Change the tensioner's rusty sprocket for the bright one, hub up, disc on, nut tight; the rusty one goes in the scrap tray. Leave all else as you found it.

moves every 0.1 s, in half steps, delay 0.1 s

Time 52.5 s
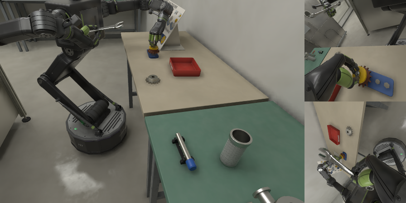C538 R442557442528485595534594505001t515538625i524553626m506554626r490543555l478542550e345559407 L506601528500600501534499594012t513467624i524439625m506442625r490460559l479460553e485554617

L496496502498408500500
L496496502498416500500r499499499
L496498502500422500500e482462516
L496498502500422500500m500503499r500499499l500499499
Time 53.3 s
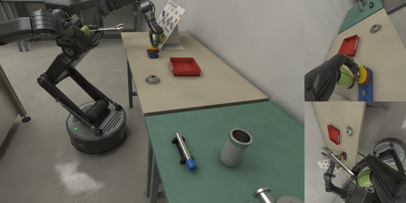C538 R442557442528485595534594505001t515538625i523554626m506553625r490543555l478542550e345559407 L506600529499600500423499564011t513467624i524440625m506442625r490458556l478458551e480539620

L496498500502404500500e524462422
L496500498502396500500
L498500498502390500500
L498500498502388500500e521478386
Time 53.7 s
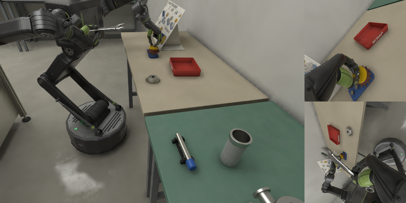C538 R442557442528485595534594505001t515538625i523554626m506553625r490543555l478542550e345559407 L506600529499600499400499494011t513467624i524440625m506442625r489458556l478458551e485532602

L498500498502388500500t506489497i498508497r500499500
L498500498504388500500e505486396
L498500498504402502500t504493498i499505498m500502499e496482412
L498500498502448500500t501498500i500501500m500501500r500501500
